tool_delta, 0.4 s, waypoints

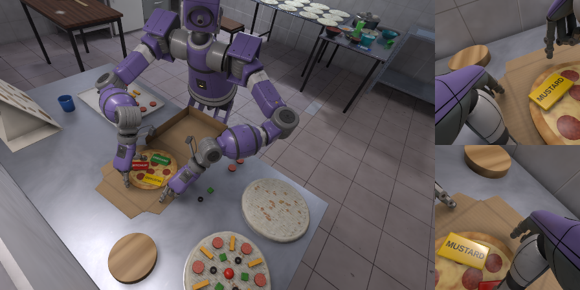R -216 713 503, 18 96 21, -36 26 -89, 72, tips 15 -12 123, 15 105 123, 6 44 74, -10 40 66. L -75 737 455, -25 95 17, 56 0 83, 72, tips 15 13 123, 15 -105 124, 6 -43 74, -10 -40 66. Base. Camera 759, 9 72 68, 99 -12 0

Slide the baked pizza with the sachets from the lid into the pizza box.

R500492518500500500501t499500500i500500500m500500500r500500500 L497500512500500500499t501500501i500500500m500500500r500500500 B500500500
